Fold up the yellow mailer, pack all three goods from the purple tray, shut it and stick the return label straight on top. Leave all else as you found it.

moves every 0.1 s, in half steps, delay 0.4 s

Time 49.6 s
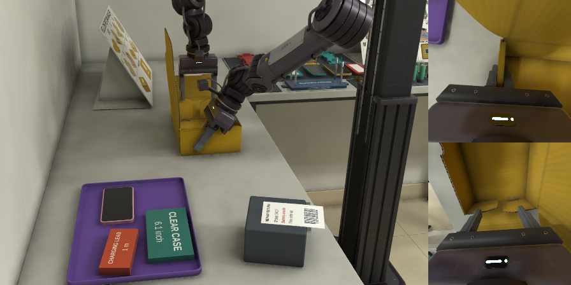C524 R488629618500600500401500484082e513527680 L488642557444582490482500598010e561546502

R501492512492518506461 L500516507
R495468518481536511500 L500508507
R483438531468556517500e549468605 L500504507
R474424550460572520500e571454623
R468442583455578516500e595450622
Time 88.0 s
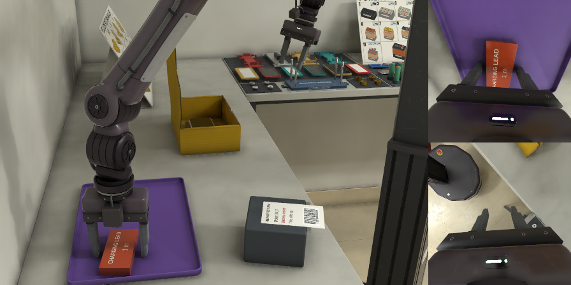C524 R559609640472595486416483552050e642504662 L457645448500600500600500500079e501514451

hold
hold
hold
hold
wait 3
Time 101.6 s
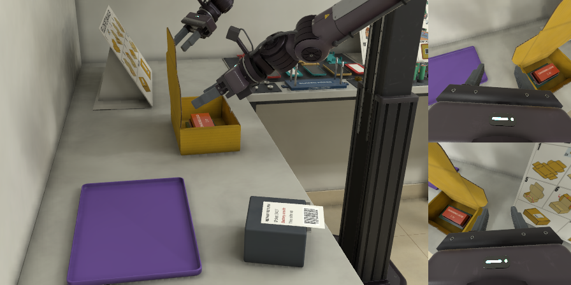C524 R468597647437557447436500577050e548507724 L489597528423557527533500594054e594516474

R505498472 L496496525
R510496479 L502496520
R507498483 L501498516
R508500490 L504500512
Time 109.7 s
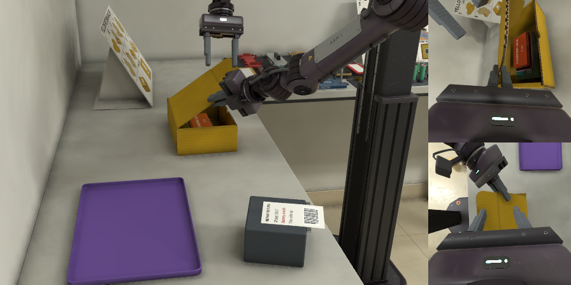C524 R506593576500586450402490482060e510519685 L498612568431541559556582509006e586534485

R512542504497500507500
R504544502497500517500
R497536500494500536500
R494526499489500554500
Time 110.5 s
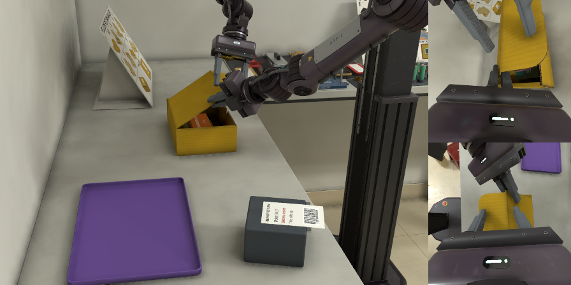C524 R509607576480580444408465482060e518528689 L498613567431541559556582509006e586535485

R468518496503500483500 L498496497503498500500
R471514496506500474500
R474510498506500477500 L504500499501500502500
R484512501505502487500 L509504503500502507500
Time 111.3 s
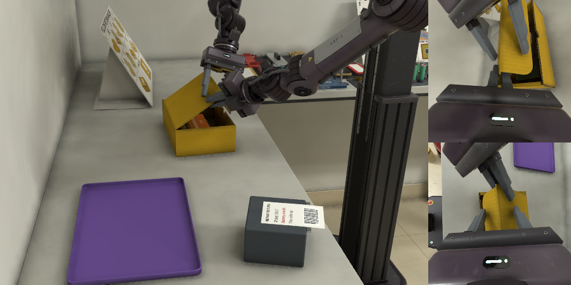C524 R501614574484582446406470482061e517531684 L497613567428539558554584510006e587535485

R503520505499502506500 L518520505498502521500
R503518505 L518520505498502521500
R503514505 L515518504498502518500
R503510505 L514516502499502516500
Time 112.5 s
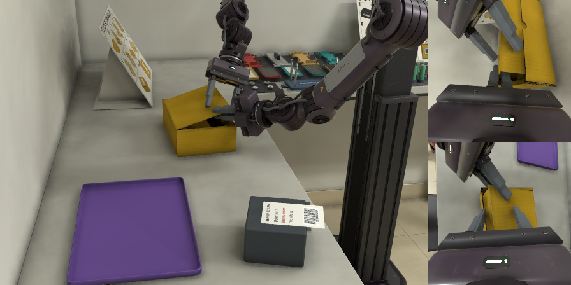C524 R503622575478580445409463483061e520534685 L501620568420520556527596505006e589546495

hold
L503498500500500500500
hold
L506498491
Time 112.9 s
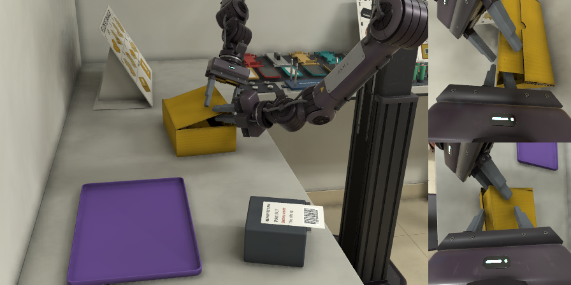C524 R503622575477580445409462483067e520534684 L501621568420519557527596505026e589546495

L509498474
R507502503501496494500 L511500456
R512504504502490489500 L516500443
R516508501505490479500 L513492445497490495500e511474473
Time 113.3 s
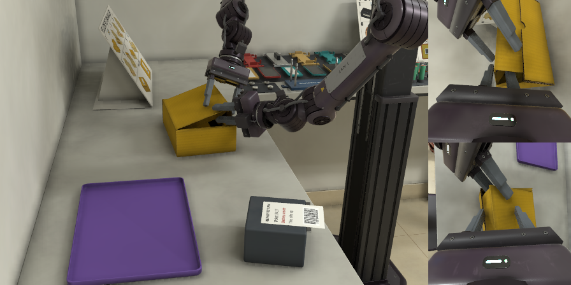C524 R503622575477580445409462483067e520534684 L502621567420520557527596505026e590545495

R516512501507494471500 L505480451494478487500e514466468
R514514502508498465500 L503464442490462478500e525454463
R512516504509500464500 L508452424487446470500e532444458
R509516503507500471500 L523456414488450472500
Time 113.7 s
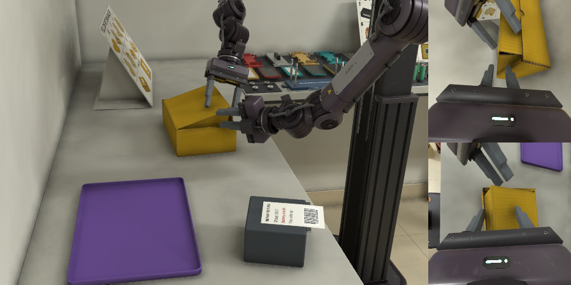C524 R505623575487583446407470477067e519534683 L504620556419522554529596505026e592541490

R508516504505500479500 L540470407488466479500
R505512504505500489500 L554484402490482490500
R501504502502500496500 L567496400493494500500
R501488504502502499500 L572500401495500503500
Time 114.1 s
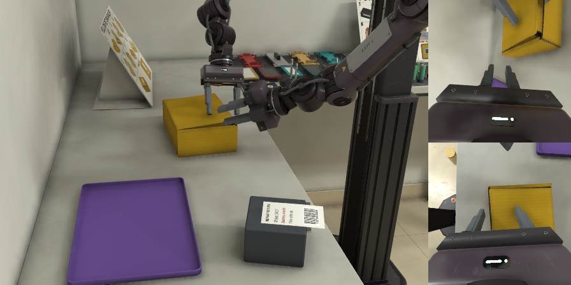C524 R507626576508586450403495476067e516534677 L507612539412542523545589510026e599529481

R497468509502504499500 L572502401494502502500
R481452533507518495500 L574502403492504503500
R462448565515536490500 L574502403
R450450586518548487500e498464550 L574500403494502502500
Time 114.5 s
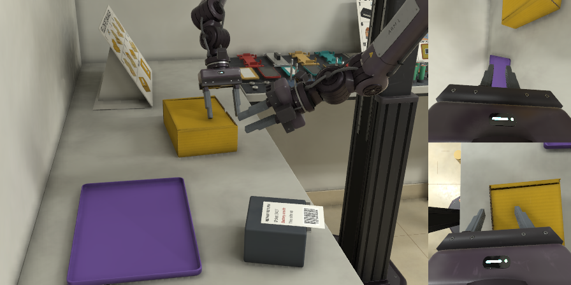C524 R507626576512587452403500476067e516534676 L520610517412546513548588508026e603515475

R445456597521554485500e499462547 L574500403492502503500
R442460602523558484500e501466540 L574502403492502503500
R443462603523558484500e501468533 L572502401495502503500
R443462603523558484500 L574502400495502503500
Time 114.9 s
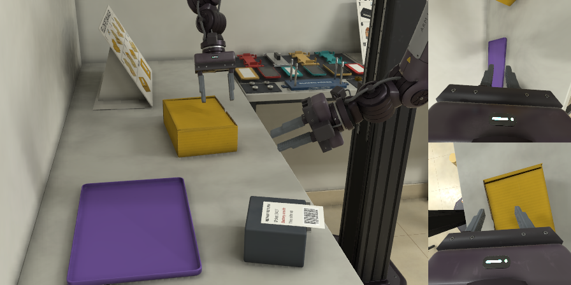C524 R500616588506591458400508501067e516528685 L537610494412546513547588503026e605506472

R446462601523556484500 L574502403494502502500
R456468584520546486500 L563500415495500506500
R470478558515532490500 L549498430496500512500
R480486538510522493500 L536498446499502516500e547584553
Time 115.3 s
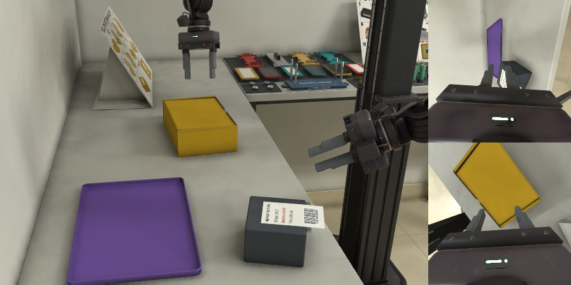C524 R487607611502596472413515546067e516520694 L553611471411544513545589498026e608507473

R491492518 L520496469500500517500e544580560
R499498508 L508494487499498520500e531576566
R502500503500500500500 L505494497500498517500e517574563
L512498499
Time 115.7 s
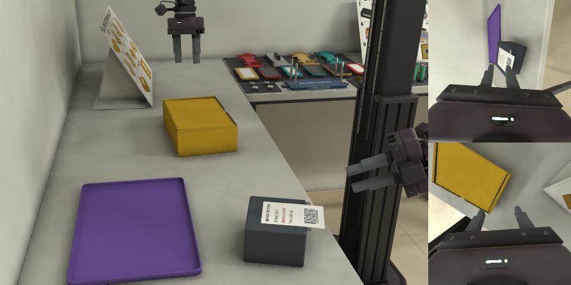C524 R479602624504598483430515570067e516517696 L563611455408538514537593496026e615521481

R501500502 L504498499
hold
L500500500
hold
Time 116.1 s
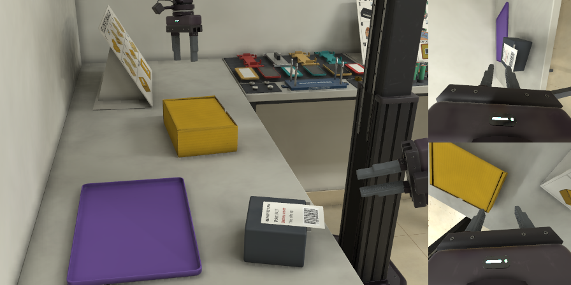C524 R479601625504598483431515571067e516516696 L566610453405528513528596496026e620535493

hold
hold
hold
L501498504
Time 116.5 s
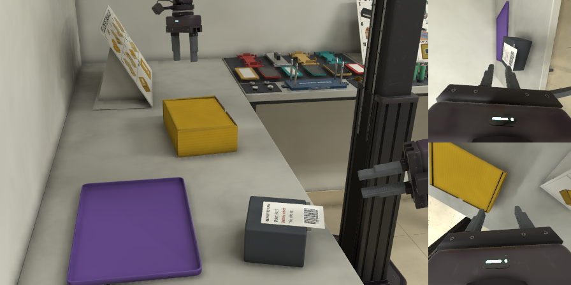C524 R479601625504599483431515571067e516516696 L566610453405528513528596496026e620536493

R501500504
hold
hold
hold
R501504502 L501502502e500506500
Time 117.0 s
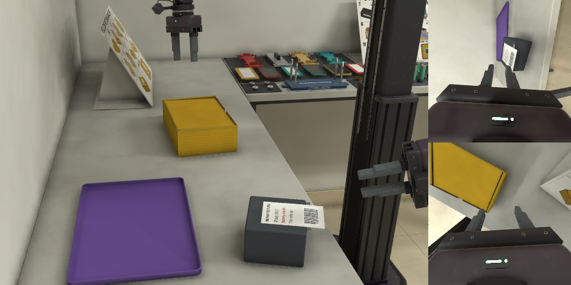C524 R479602625504599483431515571067e516516696 L566610453405528513528596496026e620535493

R501518502e496516498 L501516502e500520500
R504534502e497532500 L500534503e500538503
R503544500e499542498 L501544502e496552508
R501544502e499542498 L501542502e497550507
R502536503e499538498 L501536502e502538499
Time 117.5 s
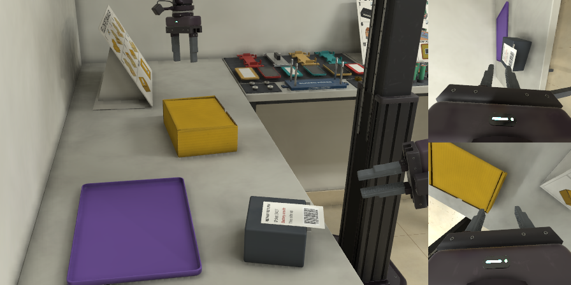C524 R479604625504599483431515571067e516518696 L566612453405528513528596496026e620537493

R502520503e498530501 L502522503e504518488
R501506502 L504506502e502504489
Le500498497
hold
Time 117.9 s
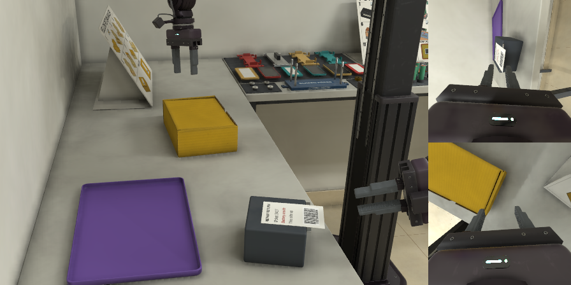C524 R479613625504599483431515571067e516527696 L565622453405528513528596496026e620547494

hold
hold
L488502501500500500530e497496492
L473504499e496488483
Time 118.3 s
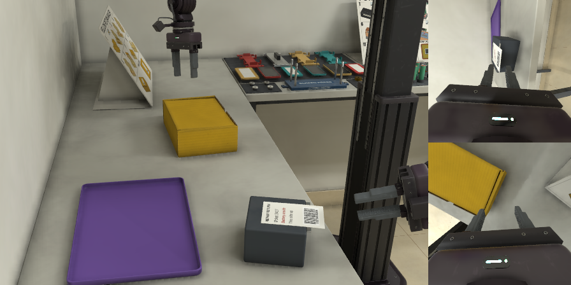C524 R479614625504599483431515571067e516528696 L566623453405528513528596496026e620547493

L457508498498500501500e493484483
L446510499498498501500e490484482
L445506504e488482479
L451500507e488480476
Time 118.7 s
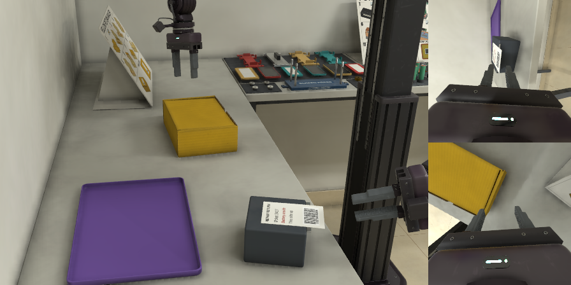C524 R479614625504599483431515571067e516529696 L562624453405528513528596497031e620546491

L466500507
L477498506
L490496502
hold
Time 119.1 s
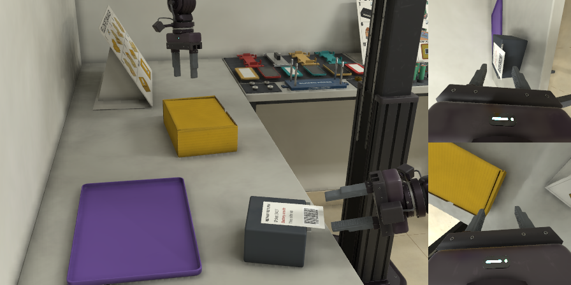C524 R479614625504599483431515571067e516529696 L550625453405527512527596496056e617542487

hold
hold
R502500503500500500464 L501498502500500500460
L501498502500500500460
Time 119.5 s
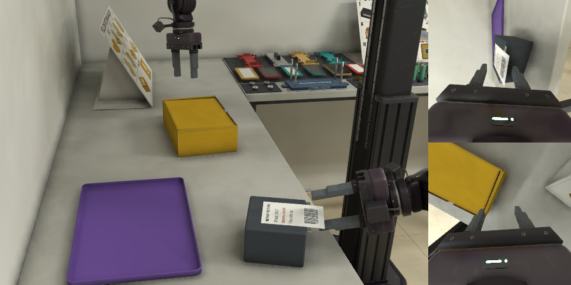C524 R479614625504599483431515571067e516529696 L547625454405527512527596496056e616541486

L501498502500500500460
R501498502
hold
L501498502500500500460
L502498503500500500465
hold
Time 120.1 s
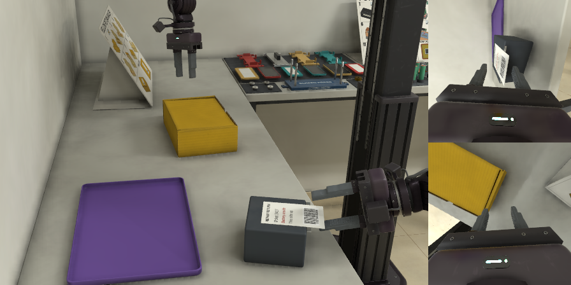C524 R479614625504599483431515571035e516529696 L547625454405528512527596496049e616541486

hold
L501498502
hold
hold
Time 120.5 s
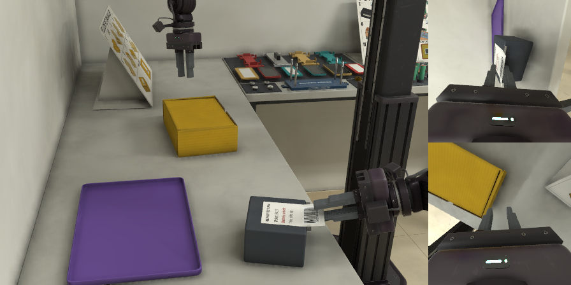C524 R479614625504599483431515571031e516529696 L547625454405528512527596497016e616541486

L500494503
L500486503
L501476502
L506466501
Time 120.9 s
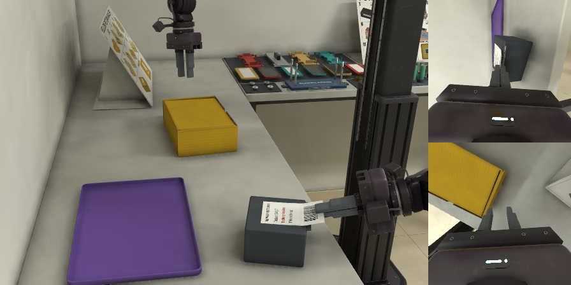C524 R479614625504599483431515571031e515529696 L547625454405528512527596497000e616541486

L512454504
L513440508
L500446532500498503500
L479466568500494503500e488440476
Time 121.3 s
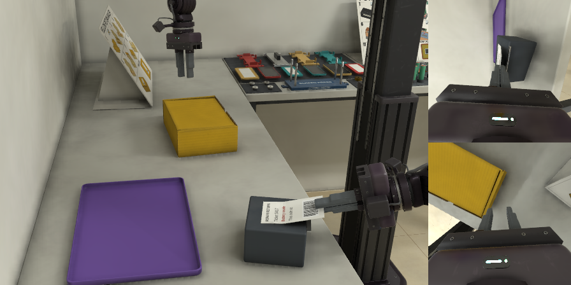C524 R478614625504599483431515571031e516529696 L547621454405528512528596497000e617535482

L465484593500490500500
L460494603500488500500
L459496606500488503500
L458496607501490502500
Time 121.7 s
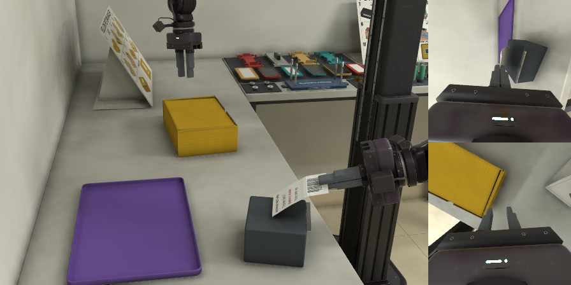C524 R479614625504599483431515571031e516529696 L547611461404527510527596497000e615520476

L457496606500490500500
L458498605500490500500
L459498606501490502500
L458496607501488502500
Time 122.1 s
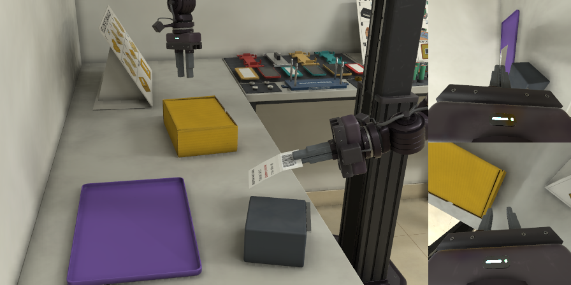C524 R478614625504599483431515571031e516529696 L537610484404527501527596500000e614519475

L458496607500488500500
L459496606500490500500
L458498605500490500500
L458498605500490500500
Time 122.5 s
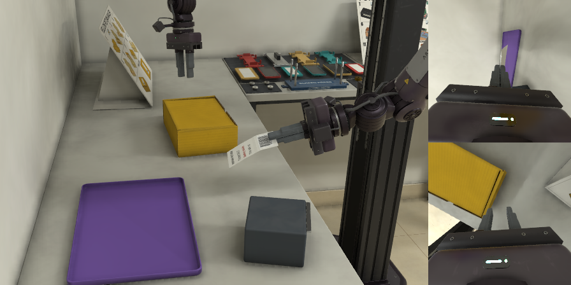C524 R479614625504599483431515571031e515529696 L527610507404526492526597502000e619530481

L458498605498490501500
L458498605498488501500e484586596
L459498606501490502500
L462500607501492502500
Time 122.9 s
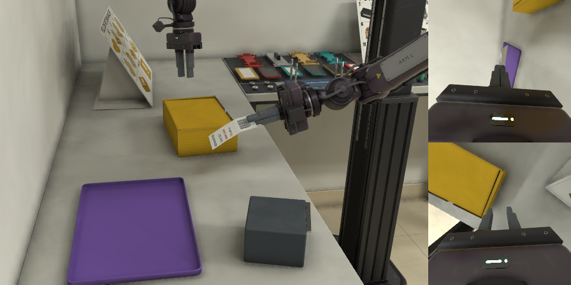C524 R479614625504599483431515571031e515529696 L517609530405526484526596504000e623549496

L466502609500494500500
L472504610
L474506610
L473506609
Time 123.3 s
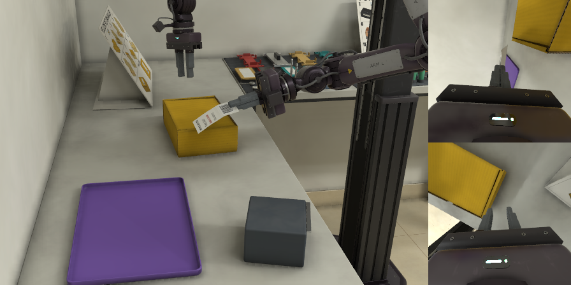C524 R478614626504599483431515571031e515529696 L507609554406525476524597506000e618566519

L475504598
L482504576
L492502545
L499500516
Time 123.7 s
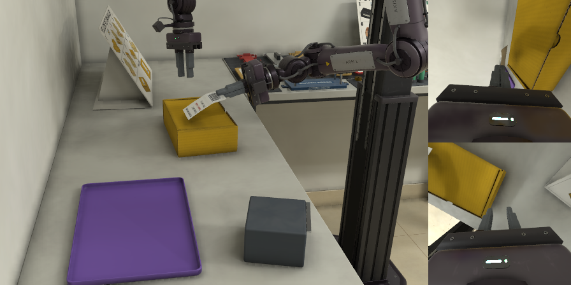C524 R479614626504598483431515571031e516529696 L501611579407525475524597506000e611573542

hold
hold
hold
hold
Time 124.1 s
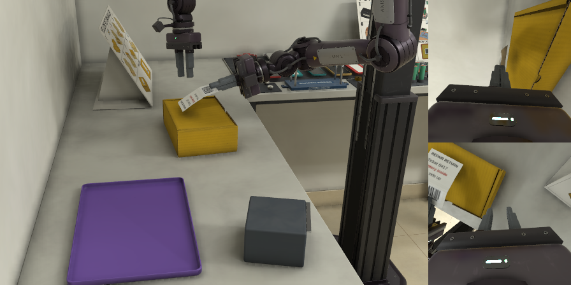C524 R478614626504598483431515571031e515529696 L498611591407525475525597506000e607574552

hold
R503498498 L504500495
hold
R502498496
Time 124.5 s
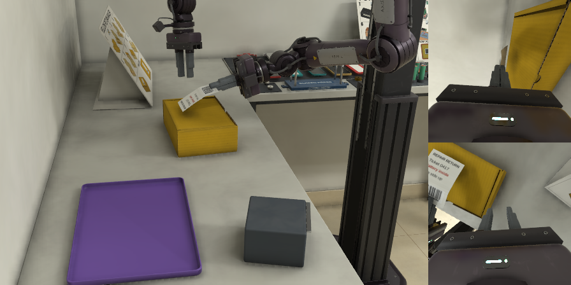C524 R478614626504598483431515571031e515529696 L498611590407525475525597506000e607574552

hold
hold
R501498480503504500500 L502506499
R498498458506510501500e471498459 L502514499
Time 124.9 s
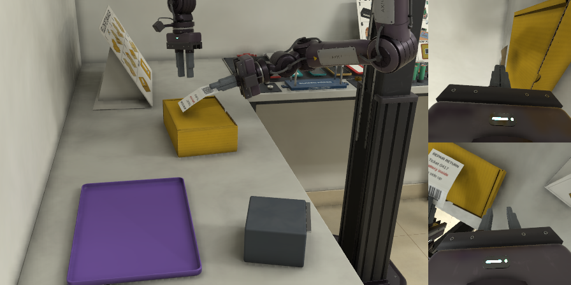C524 R479614625504598483431515571031e515529696 L498611590407525475525597506000e607574552

R494498431511514502500e452482431 L503524498
R490498412516518501500e441470405 L503532498502502499500
R490500405517520503500e444472385 L502536496
R494502407517518503500e459476382 L502536496
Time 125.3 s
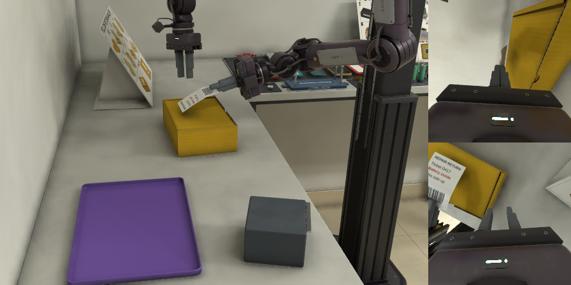C524 R478614621504599485433514573031e513529692 L498613590407525475525597506000e607574552

R504510412511514502500e476492385 L503528500
R513522418506508501500 L504518502
R519532433503504500500
R519538450 L503502500
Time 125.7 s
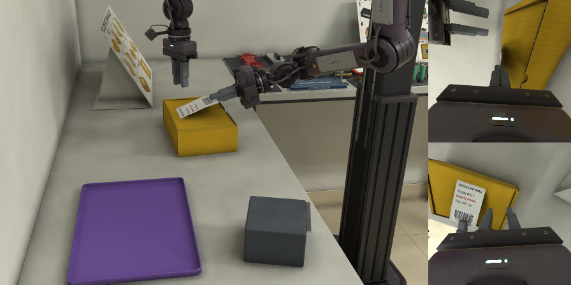C524 R476615601501600497444503583031e501523668 L498621590406526476525597507000e606574553

R512540472
R504536492
R503528500
R502518503
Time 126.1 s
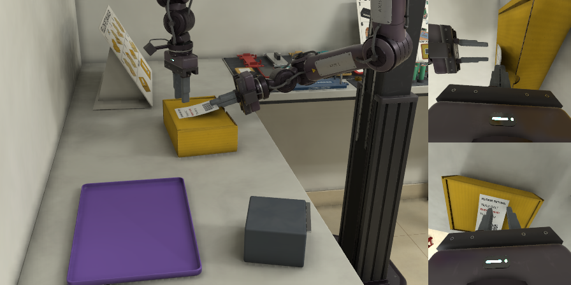C524 R479622586501600500448500585031e501526651 L498624590406526476525597507000e605574554

R503508500
hold
R503508500500500500500
hold
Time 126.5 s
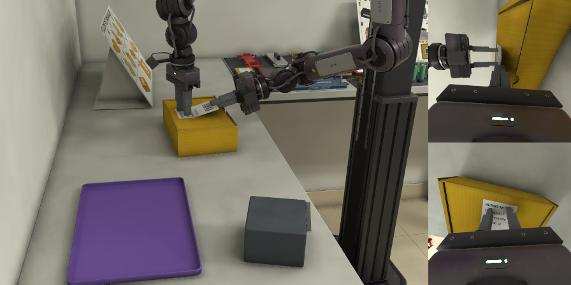C524 R479627585500600500448500585030e503529648 L498624590407526476525597506000e605574554

hold
R503508500 L503498500
hold
hold
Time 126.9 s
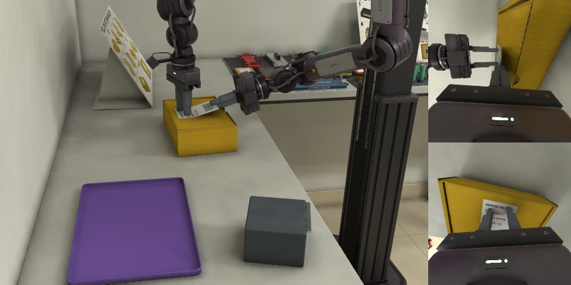C524 R479627585500600500448500585031e503529648 L498624590407526476525597506000e605574554

L503498500501500502512
hold
hold
hold
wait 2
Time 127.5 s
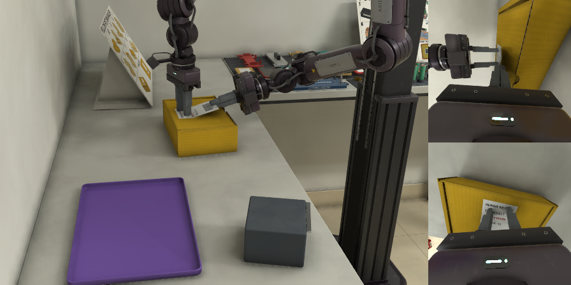C524 R479627585500600500448500585031e503529648 L498624590406526476525597506000e605574554

L512498504
L528494505
L540492509
L547488511
